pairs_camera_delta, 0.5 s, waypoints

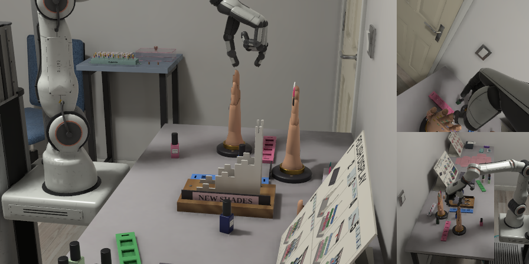R 144 -214 1635, 1 95 30, 100 0 -1, 25, tips 21 34 177, 22 99 178, 9 62 105, -14 57 93, -31 55 85. Base. Camera 627, -1 -94 -33

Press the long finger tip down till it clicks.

position x=+2 y=+24 z=+8 rotation rx=+2.2 ry=+0.1 rz=-0.2 grip=-1 thumb thumb_x=+0 thumb_y=+0 thumb_z=+0 index index_x=-1 index_y=+0 index_z=+0 middle middle_x=+0 middle_y=+0 middle_z=+0 ring ring_x=+0 ring_y=+0 ring_z=+0 little little_x=+0 little_y=+0 little_z=+0 | base forward=+0 left=+0 turn_left=+0.0
